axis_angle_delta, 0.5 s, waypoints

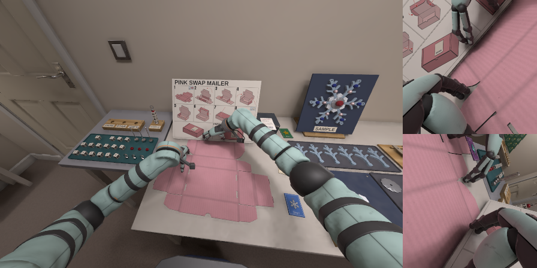R 652 0 31, 34 3 -94, -9 100 0, 81, tips 13 -11 103, 18 88 105, 4 89 105. L 519 130 11, 0 0 -100, -100 5 0, 81, tips 13 9 104, 18 -89 104, 3 -91 105. Base. Camera 180 9 534, 70 8 -71, 10 -99 -2

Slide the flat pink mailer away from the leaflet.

right position: 0.0 0.0 0.0; thumb: 0.0 0.0 0.0; index: 0.0 0.2 -0.1; middle: 0.0 0.0 0.1
left position: -3.0 -0.3 -0.5; rotation: -0.11 0.90 0.41 1.0; thumb: 0.0 0.2 -0.1; index: 0.0 0.0 0.0; middle: 0.1 0.4 0.2
base: 0.0 0.0 0.0
